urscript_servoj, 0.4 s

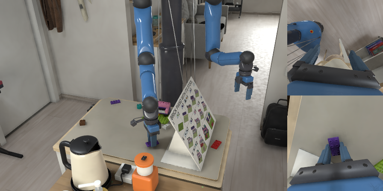R joints 6 36 43 0 -79 -108, 626 -271 36, 0 0 -100, -98 -21 0, 31. L joints 15 -2 114 0 -112 -93, 407 301 125, 0 0 -100, 98 20 1, 94. Torso joints 764. Base. Camera 1739 -419 938, -87 9 -49, 14 99 -6
servoj([0.1017, 0.6255, 0.7567, 0.0003, -1.3777, -1.8828]) # right
rq_move(172) # right
servoj([0.2534, -0.0269, 1.9813, -0.0028, -1.9484, -1.6198]) # left
rq_move(0) # left
set_torso([0.764])
set_base([0.000, 0.000, 0.0000])

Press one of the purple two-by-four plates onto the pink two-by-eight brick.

servoj([0.0616, 0.3772, 1.2638, -0.0010, -1.6430, -1.6989]) # right
rq_move(254) # right
set_base([0.000, 0.000, 0.0001])
